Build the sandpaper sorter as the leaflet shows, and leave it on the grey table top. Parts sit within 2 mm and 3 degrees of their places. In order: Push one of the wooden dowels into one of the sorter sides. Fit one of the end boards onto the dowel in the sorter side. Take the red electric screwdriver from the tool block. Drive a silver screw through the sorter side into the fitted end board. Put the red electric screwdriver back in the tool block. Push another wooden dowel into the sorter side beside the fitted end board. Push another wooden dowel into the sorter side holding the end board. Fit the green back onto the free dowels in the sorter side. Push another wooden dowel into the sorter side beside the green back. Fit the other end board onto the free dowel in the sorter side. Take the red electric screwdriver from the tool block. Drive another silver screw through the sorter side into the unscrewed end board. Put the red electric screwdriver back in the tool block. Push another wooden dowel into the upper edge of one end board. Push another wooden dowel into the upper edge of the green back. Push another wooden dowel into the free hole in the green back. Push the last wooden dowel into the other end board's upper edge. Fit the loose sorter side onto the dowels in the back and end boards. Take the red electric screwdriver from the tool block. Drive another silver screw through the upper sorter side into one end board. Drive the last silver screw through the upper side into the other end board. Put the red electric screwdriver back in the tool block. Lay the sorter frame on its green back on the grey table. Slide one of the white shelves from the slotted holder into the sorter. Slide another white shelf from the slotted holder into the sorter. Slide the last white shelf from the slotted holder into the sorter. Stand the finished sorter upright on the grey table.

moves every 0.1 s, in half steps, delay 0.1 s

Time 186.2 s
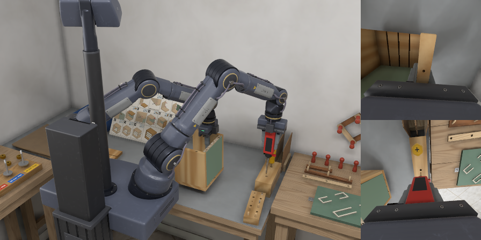C526 R594700597499600498590500455042e536607558 L535727631500600502544498590015e469637598

L498530498496496504500
L496512496
L496506498
hold
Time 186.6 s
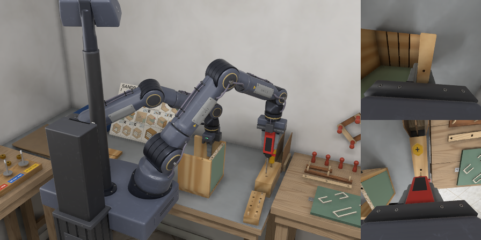C526 R594700597499600498590500455042e536607558 L536731631499600500542500591015e471640600

hold
hold
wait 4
R498498500
R501506506502498498500
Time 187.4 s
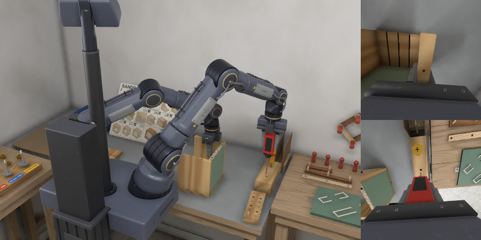C526 R594701597499600498590500456042e536608558 L536731631499600500543500590015e471640600

R505516510
R503520508
R500526502
R498538500
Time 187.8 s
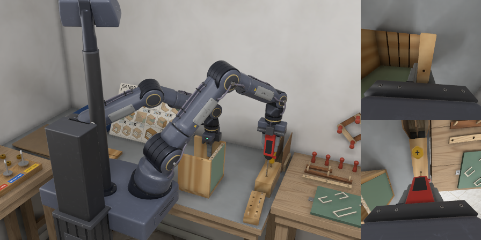C526 R595706599500600499590500456042e538610560 L536731631499600500543500590015e471640600

R498548498
R496550500
R498542500
R498530500
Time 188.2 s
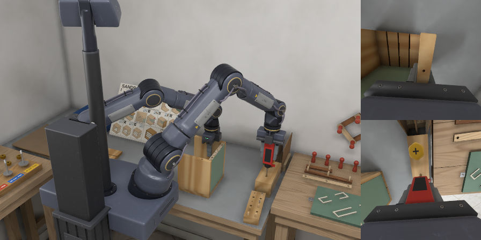C526 R595717599499600499590500456042e541614563 L536731631499600500543500590015e471640600

R498518500500500500522 L496504498500500502515
R498506500
hold
hold
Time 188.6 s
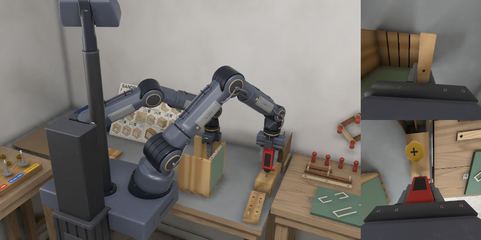C526 R595719599499600499590500456060e542615564 L536731631500600500543500590028e471640600

hold
R496498498
R496492498 L496498500
R498462498 L496472500
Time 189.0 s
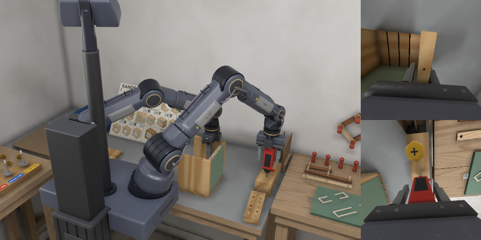C526 R595718599499600499590500456064e542615564 L536730631499600500543501590030e471641600

R498428498 L496440500
R496402498 L498410498
R494396495500496500500 L498404498
R481416469500480500500 L498418498
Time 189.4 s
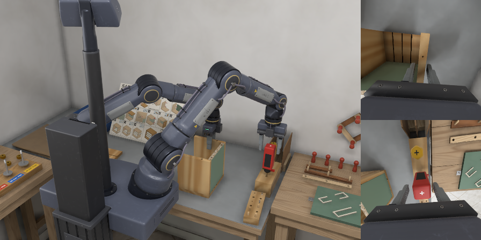C526 R594698598500600499591500459064e536608559 L536712631499600500543500590030e468634599

R467446443500460500460 L496440498
R453496420500440500460 L496466498
R448538412500428502460
R451560416500424502500
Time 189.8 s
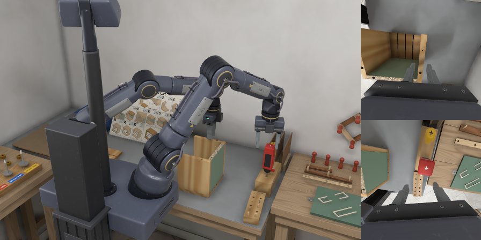C526 R586698583500600499600500497059e529601546 L536706631499600500543500590030e466631599

R453566422500420500460
R453570424500418500473
R456572428500420500500
R458582429502420500500
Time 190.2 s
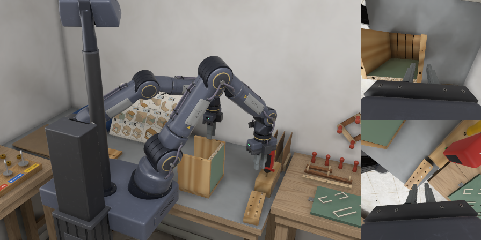C526 R577714567500600499585500553018e528600539 L536706631498600500543500590030e466631599

R460590433502422500500
R465594443500430500500
R474590458500446500500
R484576477500468500500
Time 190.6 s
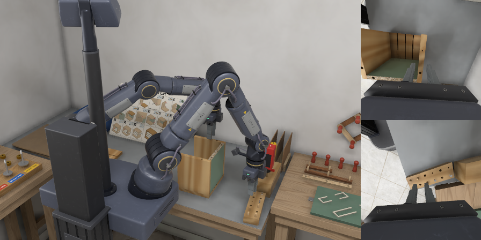C526 R570736554500600500546500589018e537606538 L536706631498600500543500590030e466631599

R493554491500488500500
R498526498
R498506498
hold
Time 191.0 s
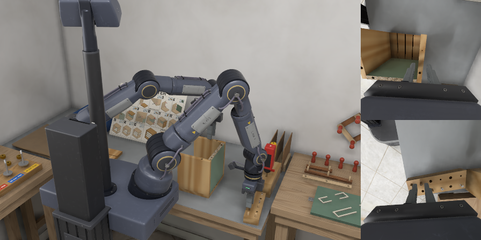C526 R570742554500600500544500590018e542611539 L536706631498600500543500590030e466631599

hold
R502512500500498500500
R502524500
R500526500500498498500
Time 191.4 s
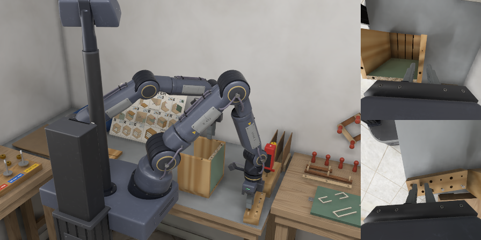C526 R570745554500600500543500590018e545613540 L536706631498600500543500590030e466631599

R498520500500498498482
R498510500
hold
hold
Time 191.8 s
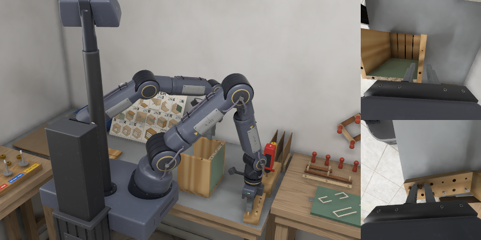C526 R570747554500600500542500591013e547615541 L536706631498600500543500590030e466631599

hold
hold
R496494500 L494498503
R496474500 L482492524
